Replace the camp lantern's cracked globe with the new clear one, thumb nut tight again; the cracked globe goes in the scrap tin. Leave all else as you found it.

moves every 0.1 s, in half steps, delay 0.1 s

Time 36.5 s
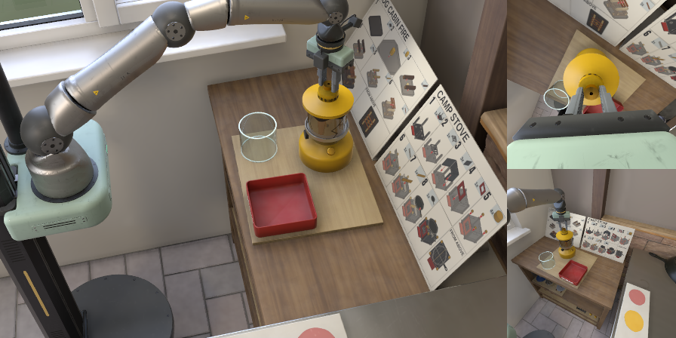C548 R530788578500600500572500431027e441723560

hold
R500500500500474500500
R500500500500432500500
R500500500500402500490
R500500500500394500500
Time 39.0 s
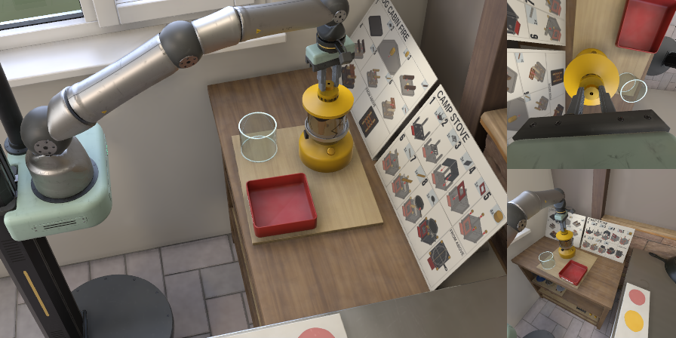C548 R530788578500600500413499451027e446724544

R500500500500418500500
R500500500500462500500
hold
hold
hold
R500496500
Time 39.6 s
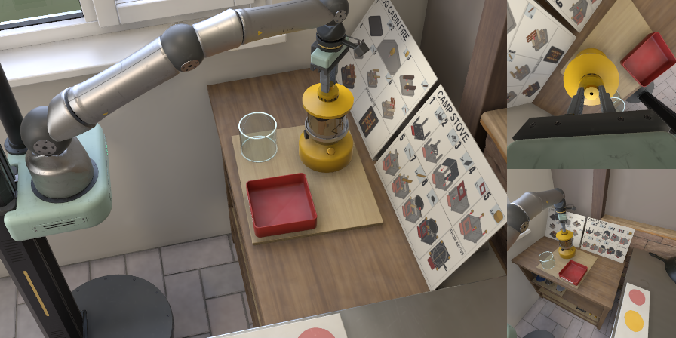C548 R529788578500600500445499417027e447724542

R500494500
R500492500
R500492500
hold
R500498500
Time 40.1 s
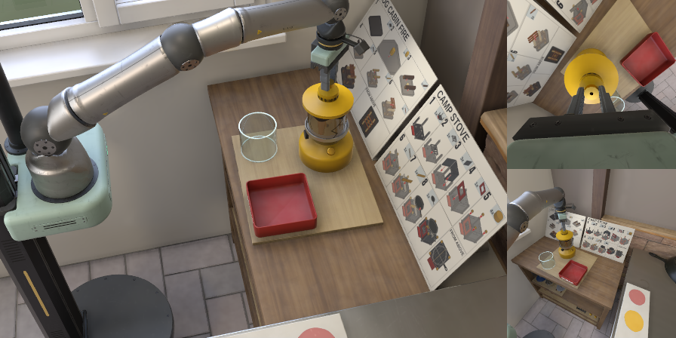C548 R530786578500600500445500417027e447724542

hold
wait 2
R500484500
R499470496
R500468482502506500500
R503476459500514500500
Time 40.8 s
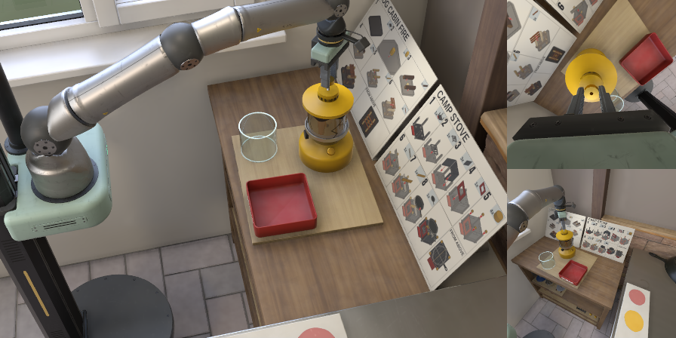C548 R530783578500600500445499417028e446724542

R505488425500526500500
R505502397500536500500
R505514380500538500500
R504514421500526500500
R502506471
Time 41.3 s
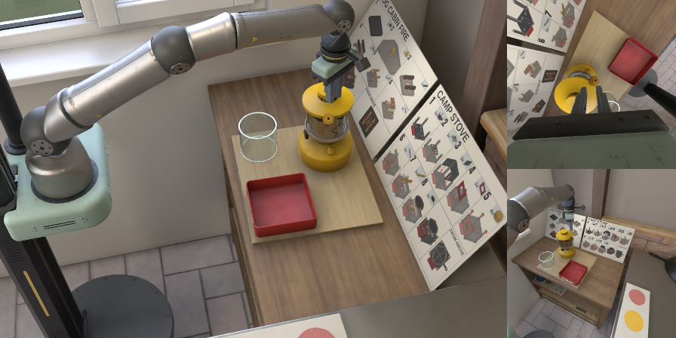C548 R531781556500600500425500433017e444718531

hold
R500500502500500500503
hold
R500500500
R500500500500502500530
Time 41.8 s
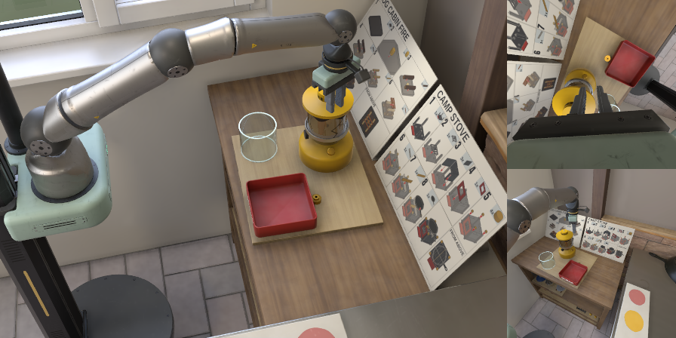C548 R531782552500600500422500437020e444717529

R499504496500510500500
R497510492500524502500
R494516485498546502500
R493524477498564502500
R493528473498574502500
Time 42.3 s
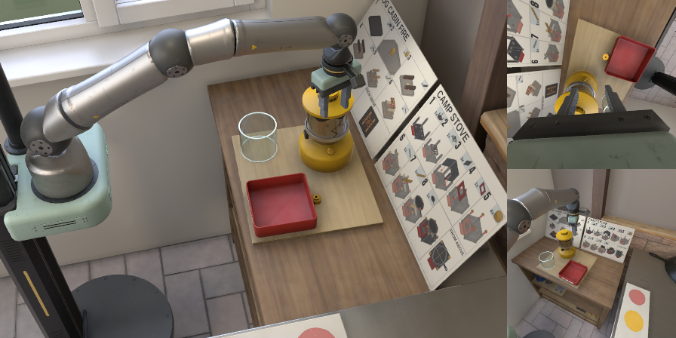C548 R530784550499600500412499453050e443717529

R492530471499580504500
R493530473497584504500
R490530471497584504500
R493534473495582505500
R495540474493580507500
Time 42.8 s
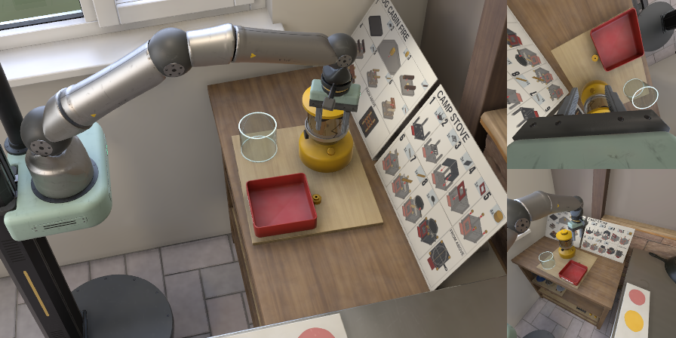C548 R528793542495600499406495535050e444717528

R500552482491580511500
R502558488490576515500
R505566493488572520500
R508570499489566522500
R510564501488552520500
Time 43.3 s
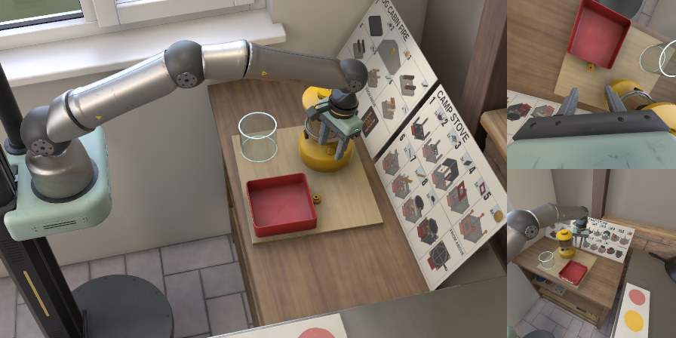C548 R528807538482598498448492585050e451730531

R508554501488542516500
R502554504488536516500
R494570503488532514500
R486582504491526511500
R480570503495516507500
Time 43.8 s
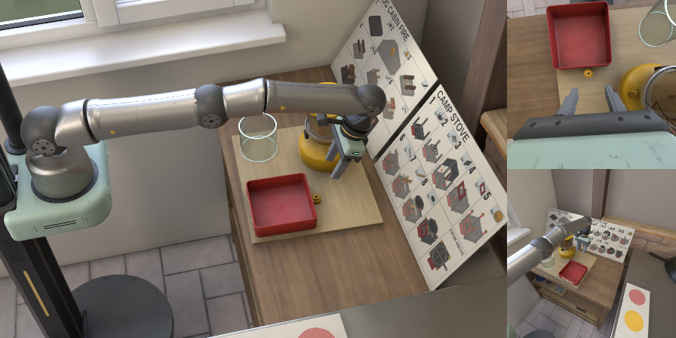C548 R529826539465594498490499600050e459768535

R480558503
R484536502
R492520501
R498510500
hold
